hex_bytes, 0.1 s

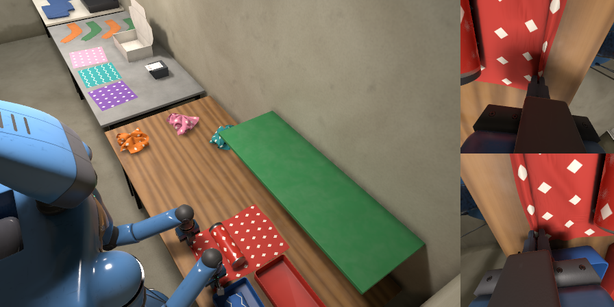R -41 1330 547, 1 100 1, 85 -1 53, 8. L -157 1330 735, 2 100 0, -85 1 -52, 3. Base. Camera 1348, 1 72 70, 100 -2 0

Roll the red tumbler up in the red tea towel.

7FC8187897B18017FFEA97FF7E578F851803801F35800800800
